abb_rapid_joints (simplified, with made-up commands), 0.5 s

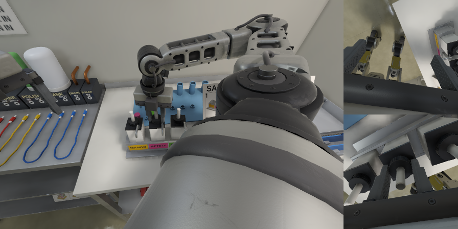R joints 78 90 -87 132 -96 83 110, 296 -343 167, 0 0 -100, -93 -38 0, 35. L joints 117 -1 -99 80 -62 87 -103, 396 -78 335, 0 0 -100, 0 -100 0, 110. Torso joints 462. Base. Head -61 46. Camera 80 -70 536, 34 -61 -72, -87 -49 0
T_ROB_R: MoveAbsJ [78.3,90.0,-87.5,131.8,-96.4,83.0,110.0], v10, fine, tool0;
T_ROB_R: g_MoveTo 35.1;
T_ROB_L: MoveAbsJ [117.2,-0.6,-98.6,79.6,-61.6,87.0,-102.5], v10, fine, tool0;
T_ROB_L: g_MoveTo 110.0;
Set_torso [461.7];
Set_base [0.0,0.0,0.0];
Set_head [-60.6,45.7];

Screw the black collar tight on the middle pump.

T_ROB_R: MoveAbsJ [78.2,90.1,-87.4,131.7,-96.4,82.9,106.8], v10, fine, tool0;
T_ROB_R: g_MoveTo 50.1;
